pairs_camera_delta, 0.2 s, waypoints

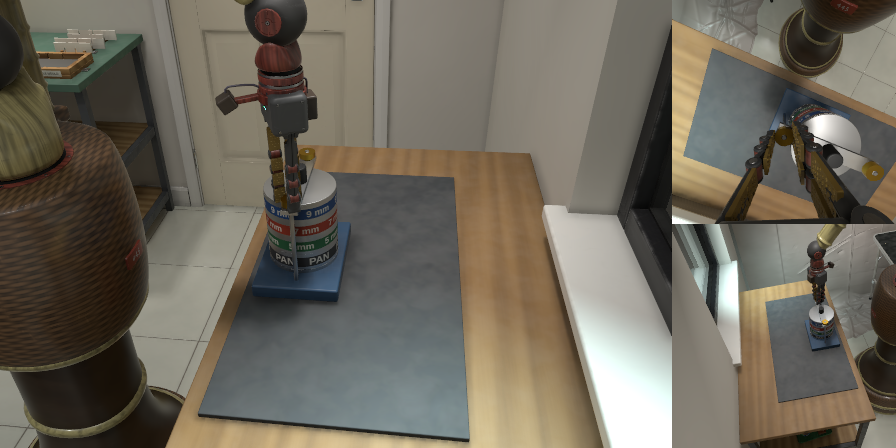R -72 -46 948, 3 83 56, -31 -53 79, 27. Base. Camera 709, -3 -82 -57

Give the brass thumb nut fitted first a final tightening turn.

position x=+0 y=+0 z=-1 rotation rx=+1.3 ry=+25.2 rz=+17.2 grip=-27
